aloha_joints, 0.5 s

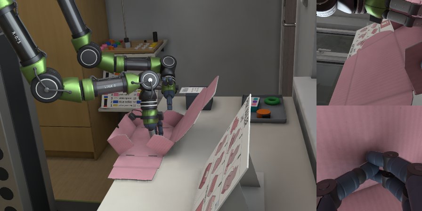R joints -27 11 79 -19 -96 -62, 497 -2 736, 6 35 -93, 0 94 35, 0, tips 0 3 141, 12 5 144, -12 4 145. L joints 18 8 74 52 -90 -102, 523 129 855, 18 -98 4, 2 -4 -100, 126, tips 0 75 146, 12 -74 146, -12 -74 147. Torso joints 627. Base. Camera 831 -1297 1390, -22 90 -36, 97 21 -8
[0.312, 0.136, 1.291, 0.905, -1.578, -1.773, 1.00, 0.000, 0.075, 0.146, 0.012, -0.074, 0.146, -0.012, -0.074, 0.147, -0.473, 0.195, 1.371, -0.327, -1.671, -1.084, 0.00, 0.000, 0.003, 0.141, 0.012, 0.005, 0.144, -0.012, 0.004, 0.145, 0.627, 0.000, 0.000, 0.000]

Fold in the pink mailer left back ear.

[0.199, 0.180, 1.126, 0.936, -1.431, -1.791, 1.00, 0.000, 0.074, 0.146, 0.012, -0.074, 0.146, -0.012, -0.074, 0.147, -0.476, 0.195, 1.345, -0.336, -1.653, -1.074, 0.00, 0.000, -0.004, 0.144, 0.012, 0.007, 0.146, -0.012, 0.006, 0.146, 0.626, 0.000, 0.000, 0.000]
